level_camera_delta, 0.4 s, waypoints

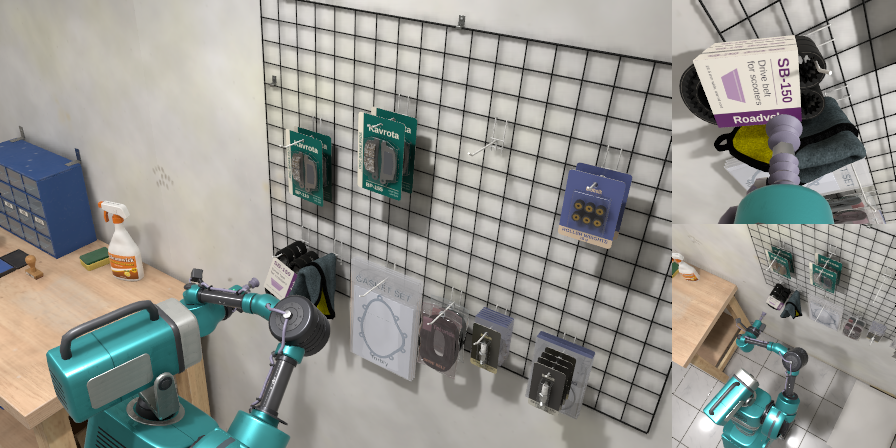R -185 838 1209, 58 5 81, 20 -98 -8, 40. Camera 2042, 0 49 87, 100 0 0

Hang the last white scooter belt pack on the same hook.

R485500480500500500500
